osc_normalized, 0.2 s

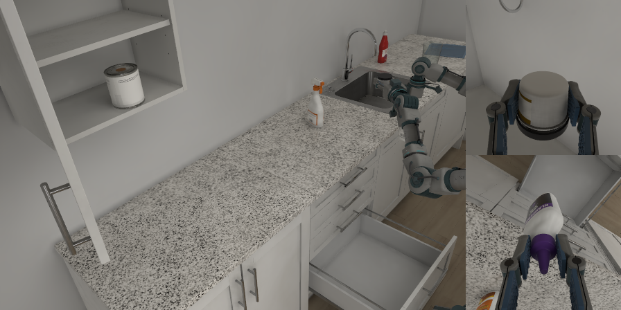R 600 -363 934, 5 4 -100, -55 83 1, 29. L 657 -182 1138, 76 -65 1, 65 76 0, 50. Base. Camera -43 1298 1842, 63 -55 -55, -70 -71 -9

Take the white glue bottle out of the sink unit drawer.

[0.000, -0.005, -0.002, 0.000, 0.000, 0.000, 0.52, 0.000, -0.008, -0.001, 0.000, 0.000, 0.000, 0.07, 0.001, 0.097, -0.006]
